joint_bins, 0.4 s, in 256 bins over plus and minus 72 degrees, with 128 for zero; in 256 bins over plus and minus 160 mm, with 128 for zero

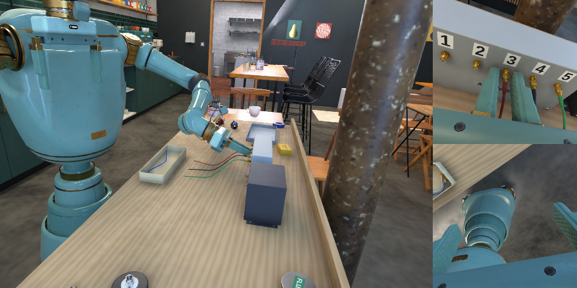R joints 125 53 -92 119 -109 124 -156, 385 -223 1161, 0 0 -100, 0 -100 0, 110. L joints 71 32 -94 95 24 -94 -44, 635 193 921, 89 27 -37, 33 -94 10, 15. Torso joints 330. Base. Camera 947 -591 1255, -45 82 -35, 87 50 5

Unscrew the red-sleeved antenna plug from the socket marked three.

128 128 128 128 128 128 128 255 133 105 115 103 153 88 80 36 128 128 128 128
